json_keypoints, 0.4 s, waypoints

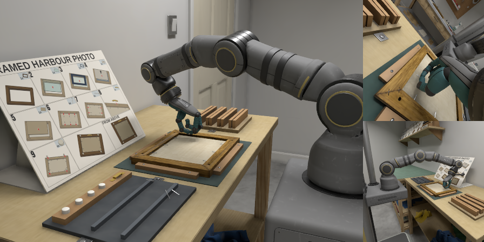R 473 -201 26, -1 2 -100, -100 -1 1, 0, tips 15 34 90, 16 44 91, 6 37 55. Base. Camera 88 725 352, 39 -88 -27, -91 -40 0
{"arm": {"points": [473.2, -203.8, 145.9, 482.5, -200.9, 25.9, 462.5, -201.1, 26.0], "thumb": [14.7, 33.7, 90.3], "index": [16.4, 44.2, 91.5], "middle": [5.7, 36.7, 55.2]}, "base": [0.0, 0.0, 0.000]}

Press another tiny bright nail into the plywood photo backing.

{"arm": {"points": [473.9, -204.4, 133.6, 483.0, -201.8, 13.5, 463.0, -201.7, 13.7], "thumb": [15.3, 36.6, 88.1], "index": [16.8, 41.2, 89.9], "middle": [5.7, 36.7, 55.1]}}
